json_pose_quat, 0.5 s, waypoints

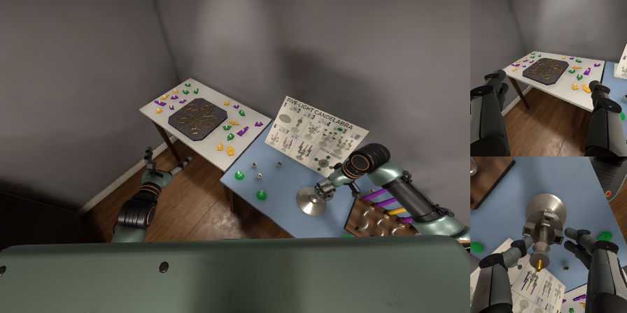R 350 -390 952, 0 0 -100, -26 97 0, 49, tips 0 -34 146, 12 33 147, -12 33 146. L 451 243 1062, 97 -8 -25, -12 -98 -17, 126, tips 0 75 145, 12 -74 147, -12 -74 147. Base. Camera 121 -3 1567, 54 -1 -84, -2 -100 0
{"right": {"position": [0.350, -0.390, 0.952], "rotation": [0.001, 0.131, -0.991, 0.000], "gripper": 0.049, "thumb": [0.000, -0.034, 0.146], "index": [0.012, 0.033, 0.147], "middle": [-0.012, 0.033, 0.146]}, "left": {"position": [0.451, 0.243, 1.062], "rotation": [0.028, -0.784, 0.101, -0.612], "gripper": 0.126, "thumb": [0.000, 0.075, 0.145], "index": [0.012, -0.074, 0.147], "middle": [-0.012, -0.074, 0.147]}, "base": [0.000, 0.000, 0.000]}

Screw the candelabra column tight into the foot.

{"right": {"position": [0.347, -0.391, 0.935], "rotation": [0.001, 0.331, -0.944, 0.003], "thumb": [0.000, -0.034, 0.145], "middle": [-0.012, 0.032, 0.146]}}
